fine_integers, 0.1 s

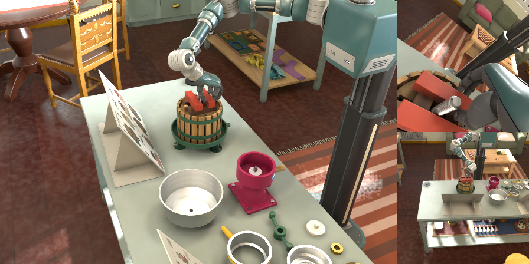R 481 -242 220, -5 -2 -100, -100 2 5, 23, tips 15 29 124, 24 66 125, 6 67 125, -10 42 56, -22 42 51. Base. Camera 1007 875 980, -32 -74 -60, -92 39 1
48119,-24223,21963,21612,-22098,-406,2251,1489,2901,12372,2356,6629,12528,647,6676,12505,-1038,4230,5577,-2194,4183,5069,0,0,0

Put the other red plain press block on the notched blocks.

48121,-24252,21972,21616,-22087,-431,767,1639,3801,12122,2306,6029,12378,597,6176,12305,-1060,4254,5551,-2153,4181,5063,-1,-4,1
